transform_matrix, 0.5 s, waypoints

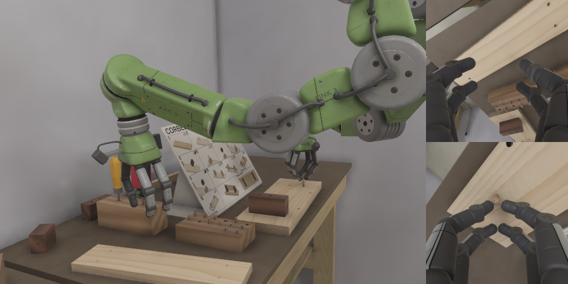R 512 -387 62, 10 -5 -99, 47 88 0, 9, tips 18 -11 146, 18 13 146, -18 9 146, -18 -8 145. L 460 301 161, -3 -14 -99, 97 -22 1, 57, tips 18 37 146, 18 -37 146, -18 -36 146, -18 37 146. Base. Camera -170 782 420, 67 -72 -17, -74 -68 -4
right matrix: -0.876 0.473 0.096 0.512 0.470 0.881 -0.050 -0.387 -0.108 0.001 -0.994 0.062; gripper: 0.009; thumb: 0.018 -0.011 0.146; index: 0.018 0.013 0.146; middle: -0.018 0.009 0.146; ring: -0.018 -0.008 0.145
left matrix: 0.221 0.975 -0.025 0.460 0.965 -0.223 -0.136 0.301 -0.138 0.006 -0.990 0.161; gripper: 0.057; thumb: 0.018 0.037 0.146; index: 0.018 -0.037 0.146; middle: -0.018 -0.036 0.146; ring: -0.018 0.037 0.146
base: 0.000 0.000 0.000

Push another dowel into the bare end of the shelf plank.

right matrix: -0.876 0.473 0.096 0.512 0.470 0.881 -0.051 -0.386 -0.108 0.001 -0.994 0.066; gripper: 0.007; thumb: 0.018 -0.010 0.146; index: 0.018 0.011 0.146; middle: -0.018 0.010 0.147; ring: -0.018 -0.009 0.147
left matrix: 0.221 0.975 -0.025 0.459 0.965 -0.223 -0.137 0.301 -0.139 0.006 -0.990 0.161; gripper: 0.058; thumb: 0.018 0.037 0.147; middle: -0.018 -0.037 0.146
